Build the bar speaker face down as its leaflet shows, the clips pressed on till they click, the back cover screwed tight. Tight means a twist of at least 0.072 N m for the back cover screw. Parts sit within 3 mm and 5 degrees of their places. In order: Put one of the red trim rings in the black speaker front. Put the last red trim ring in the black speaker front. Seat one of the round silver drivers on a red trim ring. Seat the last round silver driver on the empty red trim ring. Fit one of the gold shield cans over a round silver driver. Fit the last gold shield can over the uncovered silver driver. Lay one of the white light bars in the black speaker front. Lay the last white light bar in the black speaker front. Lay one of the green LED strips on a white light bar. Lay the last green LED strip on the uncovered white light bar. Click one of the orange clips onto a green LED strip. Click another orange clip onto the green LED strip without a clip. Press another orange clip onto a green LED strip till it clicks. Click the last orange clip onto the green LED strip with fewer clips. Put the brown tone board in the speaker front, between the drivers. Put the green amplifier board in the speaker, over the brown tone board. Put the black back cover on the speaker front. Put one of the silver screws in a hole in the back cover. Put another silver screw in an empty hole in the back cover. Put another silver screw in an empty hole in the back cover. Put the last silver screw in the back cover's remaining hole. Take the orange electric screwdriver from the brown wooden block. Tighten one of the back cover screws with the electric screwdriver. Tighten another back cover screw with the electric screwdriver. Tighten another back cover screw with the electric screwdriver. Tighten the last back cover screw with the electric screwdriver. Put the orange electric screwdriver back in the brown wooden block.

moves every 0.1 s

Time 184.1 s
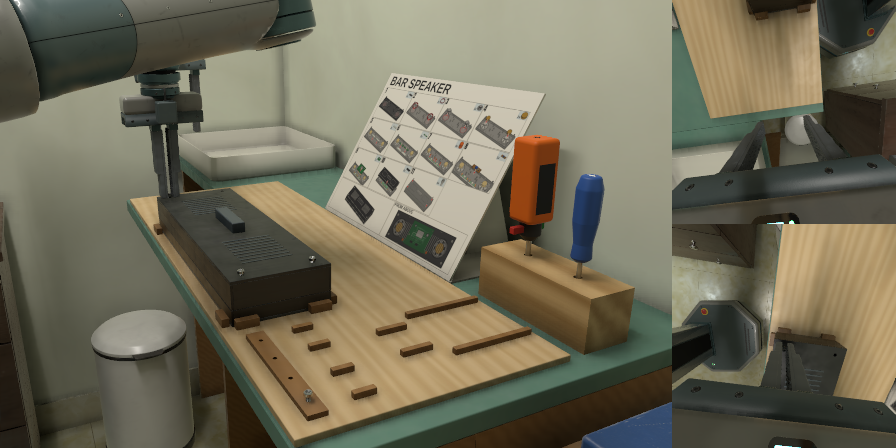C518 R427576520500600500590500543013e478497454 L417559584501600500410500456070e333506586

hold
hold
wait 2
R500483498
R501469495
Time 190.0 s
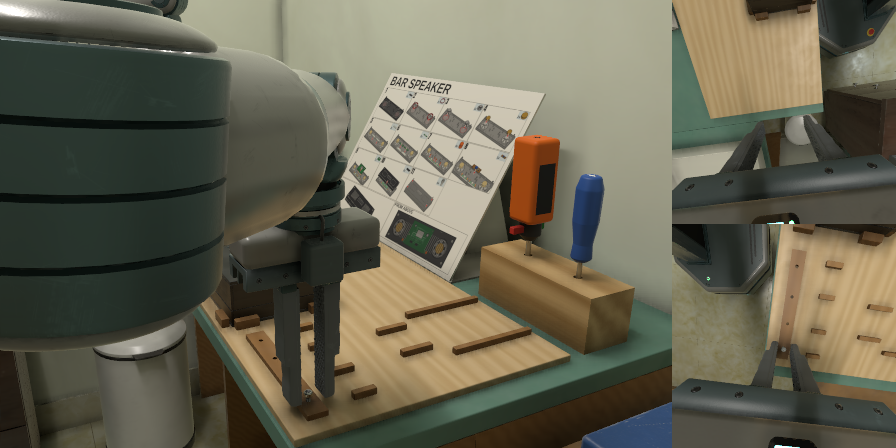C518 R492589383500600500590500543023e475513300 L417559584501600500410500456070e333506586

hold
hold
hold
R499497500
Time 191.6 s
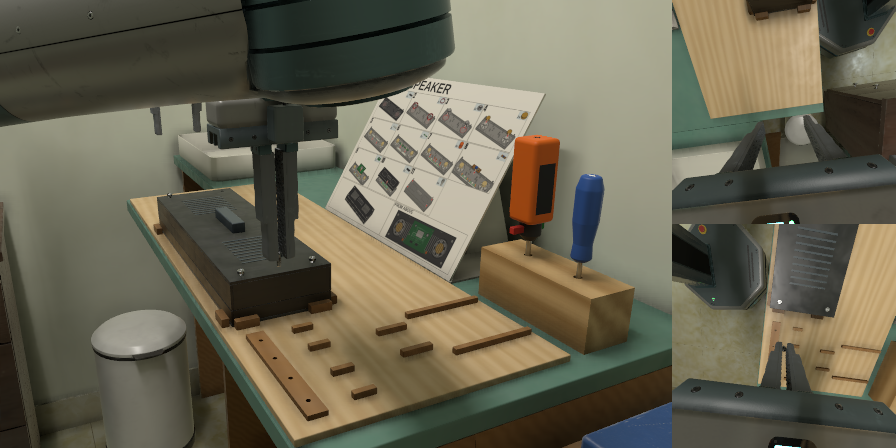C518 R482565417501600499590500543008e498499331 L417559584500600500410500456070e333506586

R476500573e529484586
R477499573e523485586
R477499573e517488586
R477499572e511490586
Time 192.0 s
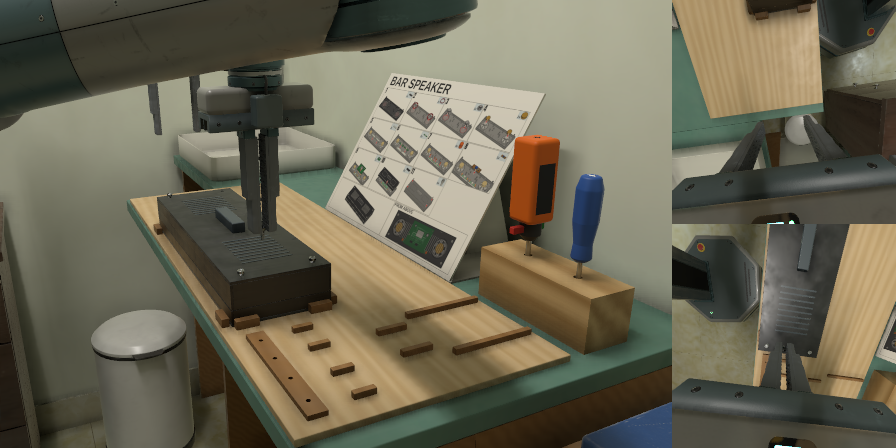C518 R475565440501600499590500543008e506493359 L417559584500600500410500456070e333506586

R476499572e506493584
R476500572e501495582
R477500572e496496580
R477500572501501500500
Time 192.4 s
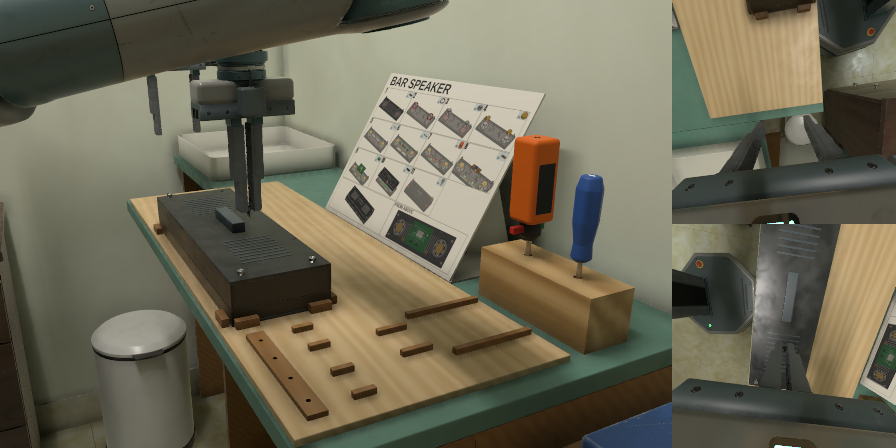C518 R468565464500600499590500543008e508491386 L417559584501600500410500456070e332506586

R477499572
R477499572
R478499572
R478499572
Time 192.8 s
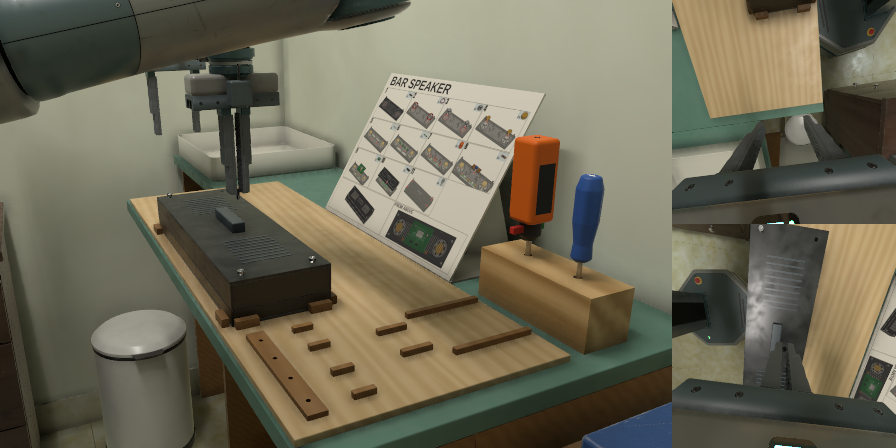C518 R461565487500600499590500543008e503491411 L417559584501600500410500456070e332506586

R478499572e473502566
R478499572e469502565
R478499571e465503564
R478500571e463506560
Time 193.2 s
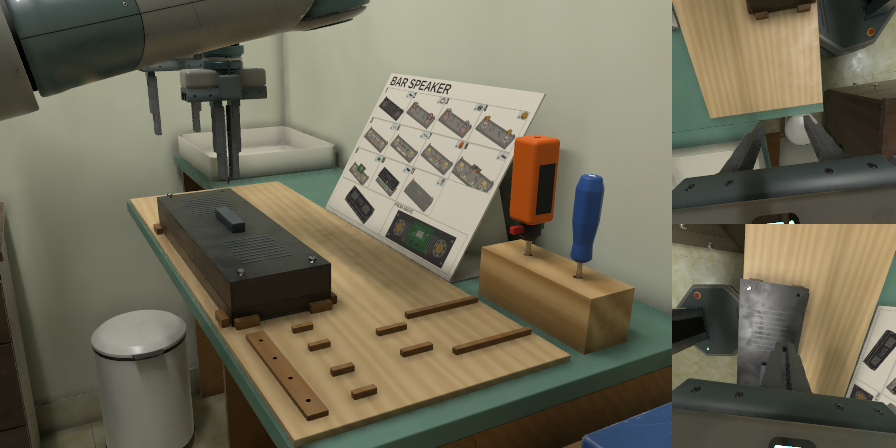C518 R454565510500600499591501543008e493491432 L417559584501600500410500456070e332506586

R480504567
R482509561
R487517544
R492522527
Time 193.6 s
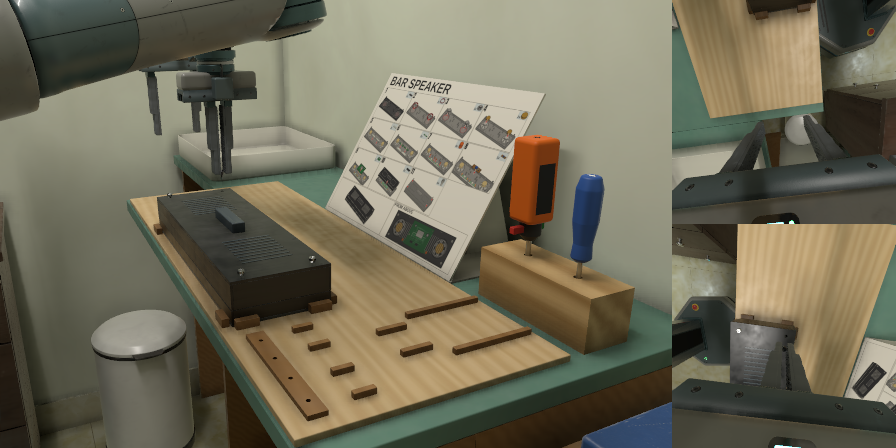C518 R449569528500600499590500543008e482494449 L417559585501600500410500456070e333506586

R498518512
R500511504
hold
hold
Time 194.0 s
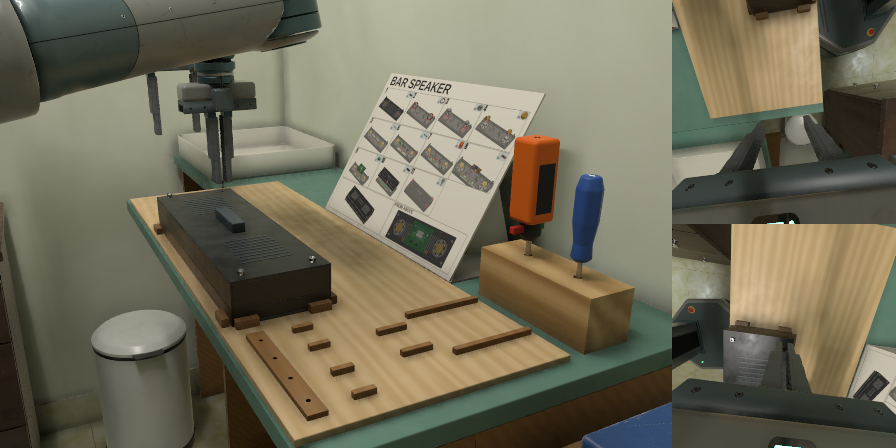C518 R448573531500600500590500543008e480497452 L417559584501600500410500457070e333506586

hold
hold
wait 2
R501498497
hold
